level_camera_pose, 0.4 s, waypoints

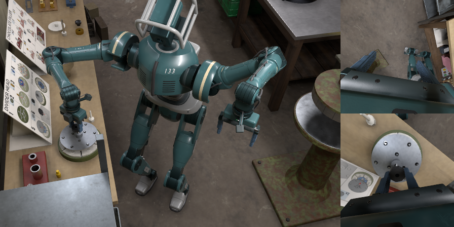R -363 1291 1106, -1 100 0, 85 1 -52, 38. L 275 1011 846, 0 100 0, -89 0 45, 110. Base. Camera 1426, 3 73 68, 100 -4 0
R409823526499600500585501448038 L569753461500600500411500545110 B500500500

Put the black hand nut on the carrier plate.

R410825528500600500585501447029
